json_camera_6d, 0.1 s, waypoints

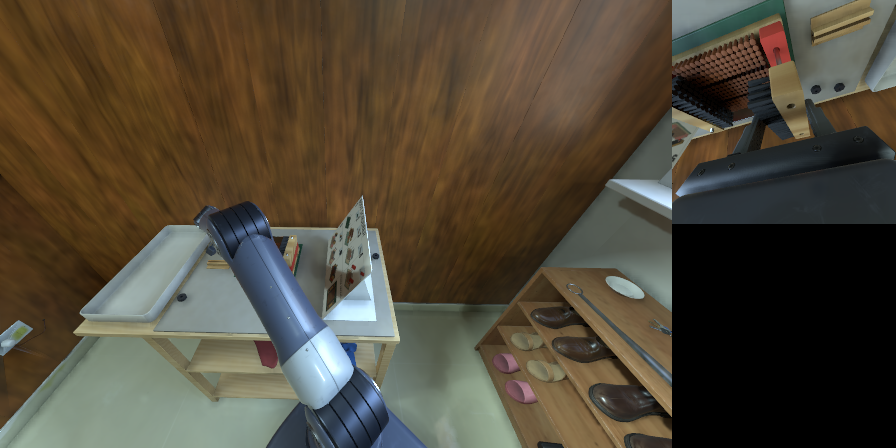R -385 60 900, 1 33 94, -100 -3 2, 57. Base. Camera 1566, 0 -79 -61
{"arm": {"position": [-0.385, 0.060, 0.900], "rotation": [-0.038, 0.942, -0.334, -0.999, -0.034, 0.019], "gripper": 0.057}, "base": [0.000, 0.000, 0.000]}

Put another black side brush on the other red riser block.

{"arm": {"position": [-0.385, 0.059, 0.899], "rotation": [-0.038, 0.943, -0.332, -0.999, -0.034, 0.017], "gripper": 0.047}, "base": [0.001, 0.000, 0.000]}
